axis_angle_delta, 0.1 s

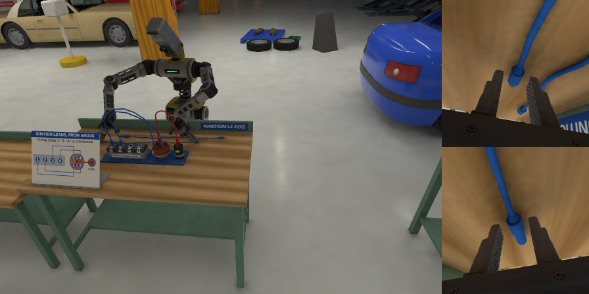R 545 -380 29, 12 -50 -86, 97 23 0, 34. L 401 244 29, -14 55 -82, -97 -23 0, 31. Base. Camera 1846 969 1013, -78 -29 -55, -31 95 -6

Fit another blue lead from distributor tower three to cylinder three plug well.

right position: 0.2 -0.6 -1.2; rotation: 0.09 -0.66 0.74 0.2
left position: -0.2 0.6 -1.2; rotation: -0.46 -0.54 -0.71 0.7
base: 0.0 0.0 0.0
